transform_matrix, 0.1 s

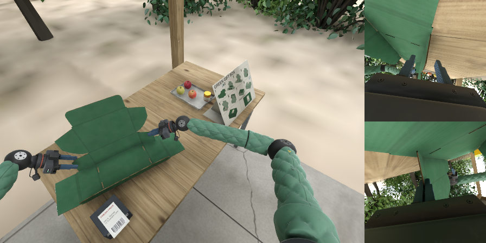R 845 -226 80, 47 81 -34, -85 52 8, 2. L 900 176 78, -14 -74 -66, 99 -8 -12, 50. Base. Camera 244 -53 843, 56 -37 -74, -56 -83 -1
right matrix: -0.248 -0.848 0.468 0.845 -0.250 0.523 0.815 -0.226 -0.936 0.085 -0.342 0.080; gripper: 0.002
left matrix: -0.038 0.990 -0.136 0.900 0.673 -0.075 -0.736 0.176 -0.738 -0.120 -0.664 0.078; gripper: 0.050
base: 0.000 0.000 0.000

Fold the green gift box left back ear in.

right matrix: -0.242 -0.848 0.472 0.845 -0.263 0.525 0.809 -0.226 -0.934 0.072 -0.350 0.080; gripper: 0.000
left matrix: -0.038 0.989 -0.141 0.900 0.674 -0.079 -0.735 0.172 -0.738 -0.123 -0.663 0.075; gripper: 0.010
